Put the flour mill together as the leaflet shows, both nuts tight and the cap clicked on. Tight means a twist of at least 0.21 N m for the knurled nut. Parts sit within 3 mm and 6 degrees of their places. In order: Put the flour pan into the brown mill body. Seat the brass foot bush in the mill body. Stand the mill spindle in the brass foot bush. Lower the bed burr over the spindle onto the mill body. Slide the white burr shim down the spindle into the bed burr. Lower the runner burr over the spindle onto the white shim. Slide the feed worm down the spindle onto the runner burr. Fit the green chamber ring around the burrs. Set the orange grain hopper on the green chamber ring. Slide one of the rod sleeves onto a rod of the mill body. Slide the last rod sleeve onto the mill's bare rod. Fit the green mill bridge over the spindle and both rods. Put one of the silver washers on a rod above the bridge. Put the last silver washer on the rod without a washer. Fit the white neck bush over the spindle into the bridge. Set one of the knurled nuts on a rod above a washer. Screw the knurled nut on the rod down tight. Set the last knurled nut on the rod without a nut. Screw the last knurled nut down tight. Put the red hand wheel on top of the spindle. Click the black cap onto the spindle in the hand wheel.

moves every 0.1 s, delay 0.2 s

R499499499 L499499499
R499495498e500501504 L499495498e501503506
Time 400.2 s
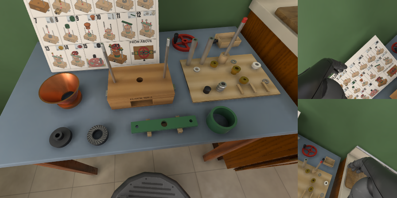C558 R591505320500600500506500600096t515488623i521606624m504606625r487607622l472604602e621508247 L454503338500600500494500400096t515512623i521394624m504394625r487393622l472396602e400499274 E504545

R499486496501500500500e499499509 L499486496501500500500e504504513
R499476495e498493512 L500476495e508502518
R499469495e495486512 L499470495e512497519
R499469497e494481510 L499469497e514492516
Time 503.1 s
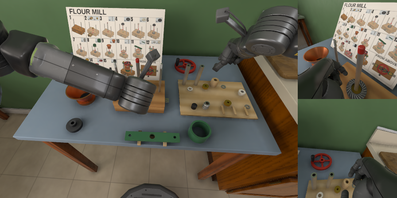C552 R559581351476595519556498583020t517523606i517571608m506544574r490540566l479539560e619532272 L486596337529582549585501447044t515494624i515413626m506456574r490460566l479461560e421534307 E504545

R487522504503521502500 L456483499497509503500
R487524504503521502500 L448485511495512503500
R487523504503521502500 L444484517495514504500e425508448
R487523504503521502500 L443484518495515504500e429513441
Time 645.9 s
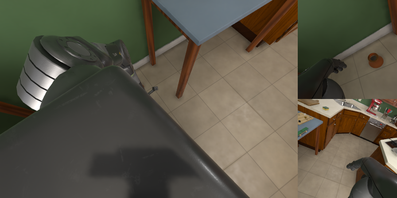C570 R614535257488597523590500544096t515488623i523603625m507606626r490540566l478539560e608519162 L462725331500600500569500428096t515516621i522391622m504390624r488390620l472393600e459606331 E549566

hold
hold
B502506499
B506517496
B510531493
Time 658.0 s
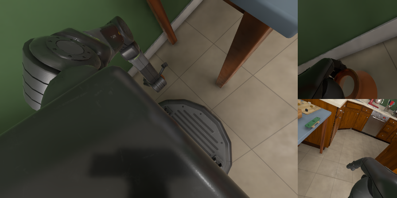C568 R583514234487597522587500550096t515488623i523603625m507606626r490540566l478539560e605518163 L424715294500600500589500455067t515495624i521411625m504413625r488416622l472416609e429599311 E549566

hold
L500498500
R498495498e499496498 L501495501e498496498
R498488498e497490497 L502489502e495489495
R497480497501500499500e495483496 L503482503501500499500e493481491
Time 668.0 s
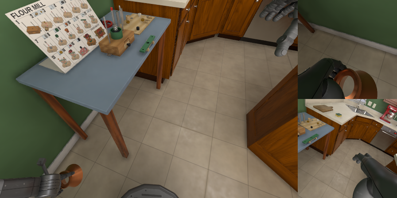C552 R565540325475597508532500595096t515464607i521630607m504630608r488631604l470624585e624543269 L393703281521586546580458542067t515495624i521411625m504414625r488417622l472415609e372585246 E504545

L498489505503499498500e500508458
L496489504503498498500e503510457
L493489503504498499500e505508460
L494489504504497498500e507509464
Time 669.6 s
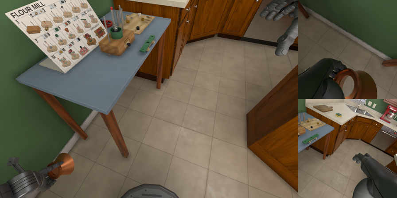C552 R565540325475597508532500595096t515464607i521630607m504630608r488631604l470624585e624543270 L384680289523568569564436542067t515494624i521411625m504413625r488417622l472415609e368575217 E504545

L482450519517489489500e515502453
L482450520517489490500e519510456
L484450520517489490500e521514460
L487451519518489490500e524521467
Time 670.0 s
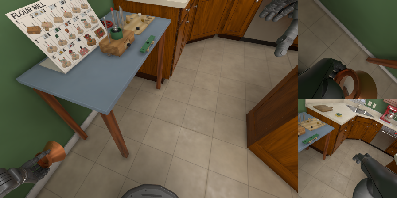C552 R565540325475597508532500595096t515464607i521630607m504630608r488631604l470624585e624543270 L379664296522551583550421536067t515494624i521411625m504413625r488417622l472415609e370573205 E504545

L490453517518491489500e525524472
L494454517518492489500e524524477
L499456515518494489500e521521483
L504458513519495490500e516513487
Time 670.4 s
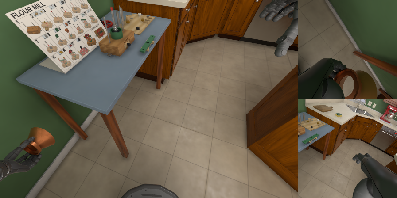C552 R565540325475597508532500595096t515464607i521630607m504630608r488631604l470624585e624543270 L373643304515526595533408520067t515494624i521411625m504413625r488417622l472415609e380582191 E504545

L507461511519497491500e511506489
L512463510520499491500
L517465508520501491500
L521466506520502492500
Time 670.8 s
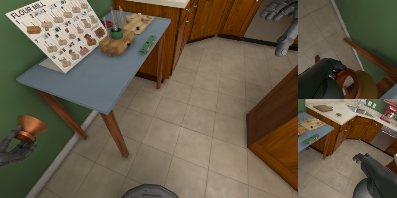C552 R565540325475597508532500595096t515464607i521630607m504630608r488631604l470624585e624543270 L374629309511504599521402502067t515494624i521411625m504413625r488417622l472415609e384585187 E504545

L525468505520503492500
L529470504521504493500
L531471503521505493500e481471507
L533471502521506493500e480473511
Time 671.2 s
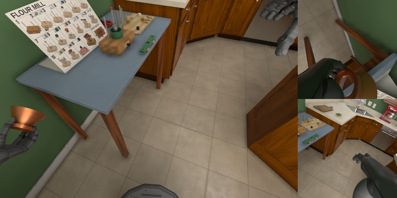C552 R565540325475597508532500595096t515464607i521630607m504630608r488631604l470624585e624543270 L382614311512475596508404474067t515494624i521411625m504413625r488417622l472415609e385582184 E504545

L534471502521506493500
L534471503522506493500
L533471503522506493500
L533471503521506493500
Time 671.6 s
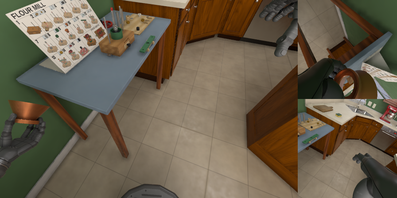C552 R565540325475597508532500595096t515464607i521630607m504630608r488631604l470624585e624543270 L393604311514452586499413451067t515494624i521411625m504413625r488417622l472415609e381576187 E504545

L534470504521506493500
L534471504521506493500
L536472505520506494500
L538474505519506494500
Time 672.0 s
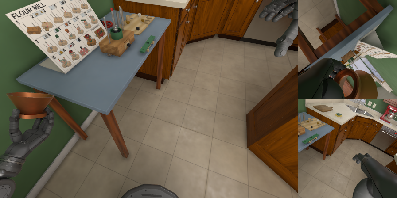C552 R565540325475597508532500595096t515464607i521630607m504630608r488631604l470624585e624543270 L406591312514426566486432428067t515494624i521411625m504413625r488417622l472415609e379583193 E504545

L539475506517505495500
L541477506516505495500t501480499r500504499e510534526
L544478507515504496500e514537528
L547480508514504496500
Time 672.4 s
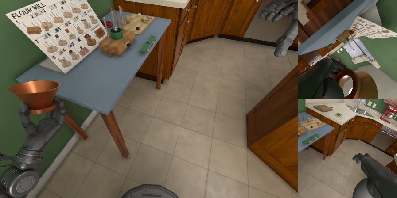C552 R565540325475597508532500595096t515464607i521630607m504630608r488631604l470624585e624543270 L419582313512413547476451416066t515493624i521412625m504414625r488417622l472415609e381592200 E504545

L548483508512503496500
L550485509510503497500
L553487509509503498500
L555488510508503498500
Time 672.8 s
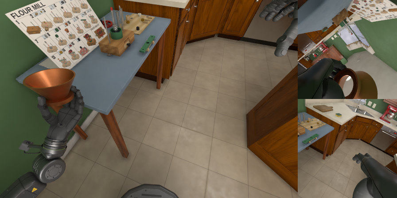C552 R565540325475597508532500595096t515464607i521630607m504630608r488631604l470624585e624543270 L438574315507404528469471409066t516493624i521412625m504414625r487417621l472415609e392611213 E504545

L556490510507503498500
L557491511507502498500
L557492511506502499500
L558492511506502499500
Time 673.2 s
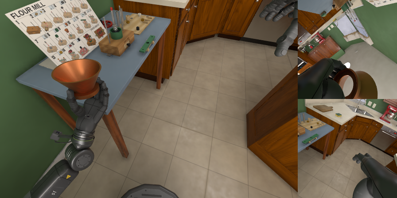C552 R565540325475597508532500595096t515464607i521630607m504630608r488631604l470624585e624543270 L455570318505402518466481408066t516493624i521412625m504414625r487417621l472415609e403621223 E504545

L557491511506502499500e548515532
L557491511507502498500
L553491510506502498500e538505537
L547493509505502499500e526499540
